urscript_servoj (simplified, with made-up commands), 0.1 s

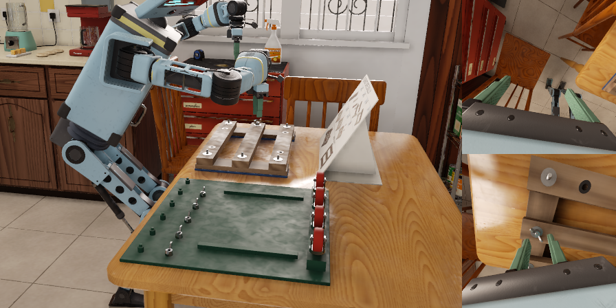R joints 110 21 -75 95 79 -101 57, 519 -71 859, 1 0 -100, 24 -97 1, 34. L joints 140 69 -84 109 104 -109 43, 449 377 1019, 0 0 -100, 0 -100 0, 110. Torso joints 340. Base. Camera 367 -1925 1338, 3 94 -33, 100 -2 2
right: servoj([1.9204, 0.3748, -1.3157, 1.6545, 1.3835, -1.7632, 0.9980])
right: rq_move(176)
left: servoj([2.4416, 1.1976, -1.4742, 1.8976, 1.8109, -1.8997, 0.7451])
left: rq_move(0)
set_torso([0.340])
set_base([0.000, 0.000, 0.0000])

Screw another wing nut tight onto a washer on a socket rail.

right: servoj([1.9565, 0.4814, -1.3093, 1.7561, 1.4454, -1.7763, 0.9330])
left: servoj([2.4434, 1.1960, -1.4733, 1.8974, 1.8119, -1.9014, 0.7468])
